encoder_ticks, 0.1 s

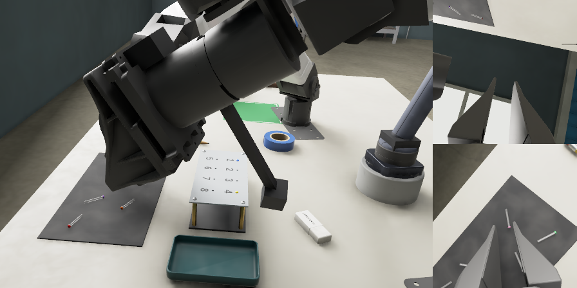R joints 46 44 73 66 122 -82, 455 -80 42, 35 -41 -84, -77 -63 -2, 23. L joints 12 -15 125 15 79 -2, 419 190 156, 74 -36 -57, 38 92 -8, 24. Camera 389 525 350, -15 -89 -43, -99 15 5
2566,2550,2881,2794,3442,1109,23,2189,1877,3474,2217,2948,2022,24

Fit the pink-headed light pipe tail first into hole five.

2566,2550,2883,2786,3442,1109,13,2189,1877,3474,2217,2948,2022,24
